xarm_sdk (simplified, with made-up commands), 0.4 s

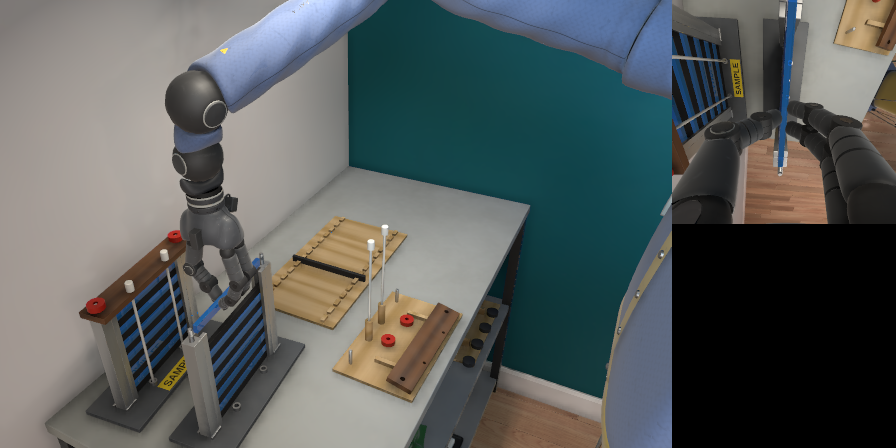R 796 7 267, -2 0 -100, -100 -9 2, 3, tips 0 -13 176, 15 12 177, -15 12 178. Base. Camera 218 637 907, 41 -75 -52, -88 -47 -2
arm.set_servo_cartesian([796.4, 7.1, 266.8, 178.7, -0.1, -84.7])
arm.set_gripper_position(17)
arm.move_thumb(0.0, -13.4, 176.0)
arm.move_index(15.2, 12.2, 177.4)
arm.move_middle(-15.2, 12.0, 177.5)
base.move(0.0, 0.0, 0.0)

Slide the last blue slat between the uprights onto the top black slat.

arm.set_servo_cartesian([796.8, 7.7, 256.2, 178.3, -0.6, -84.2])
arm.set_gripper_position(0)
arm.move_thumb(0.0, 1.9, 168.8)
arm.move_index(15.2, -0.2, 172.5)
arm.move_middle(-15.2, -0.7, 172.5)
